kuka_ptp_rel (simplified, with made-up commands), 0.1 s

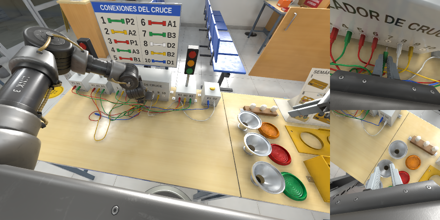R joints 144 71 -124 127 -69 19 -75, 441 -374 297, 30 30 -91, 71 -71 0, 26. L joints 98 25 -125 101 -48 -31 -18, 629 211 62, 55 1 -84, 2 -100 -1, 12. Torso joints 724. Base. Camera 125 12 614, 62 10 -78, 16 -99 0

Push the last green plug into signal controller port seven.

R: PTP_REL {A1 -0.06, A2 -0.04, A3 -0.02, A4 -0.09, A5 0.04, A6 -0.01, A7 -0.06}
L: PTP_REL {A1 -0.24, A2 0.01, A3 -0.03, A4 -1.49, A5 1.05, A6 0.90, A7 -1.95}
L: GRIP(0.0)
